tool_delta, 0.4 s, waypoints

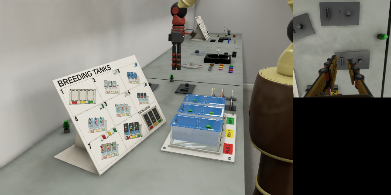R 160 334 1409, 0 100 -2, 30 2 95, 28. Base. Camera 479, 0 34 94, 100 1 0

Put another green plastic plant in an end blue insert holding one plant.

R563646527498500500500 B500500500
